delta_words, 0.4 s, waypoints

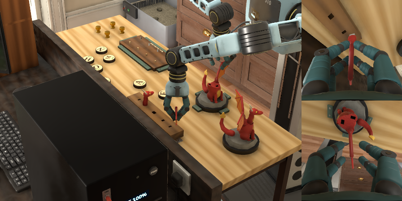R 264 994 1677, 7 99 14, -75 -4 66, 27, tips 18 -22 131, 19 22 131, -19 23 131, -19 -22 131. L 86 1077 1448, -2 98 -21, 100 1 -3, 2, tips 19 9 129, 19 -9 130, -19 -7 131, -19 6 130. Base. Camera 1931, 0 57 82, 100 1 0

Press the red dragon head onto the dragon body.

R left 85 up 11 away 7 tipnear 4 cw 7 tipleft 2 open 5t500497500i500503500m500502499r500497500 L right 40 up 17 away 37 cw 35 tipleft 1 close 2t500467476i500546454m500545453r500456455 B500500500
